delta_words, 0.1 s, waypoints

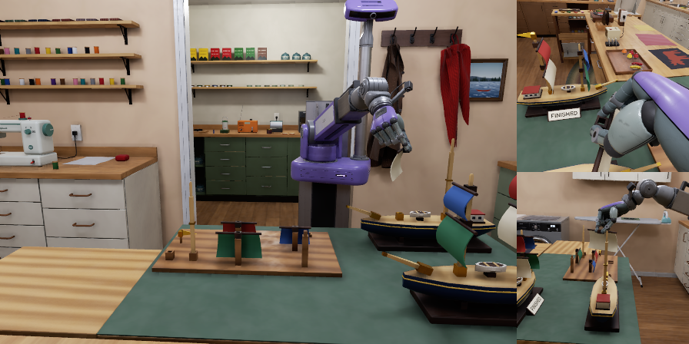R 391 124 925, 47 82 -32, -54 -2 -84, 0, tips 15 37 121, 16 63 122, 7 33 70, -8 29 64, -17 31 56. Base. Camera 406, 0 20 98, 100 0 0

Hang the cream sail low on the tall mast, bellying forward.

R right 45 up 22 away 9 tipaway 1 ccw 10t502511496i502488497m500500500r500500499l501499502 B500500500
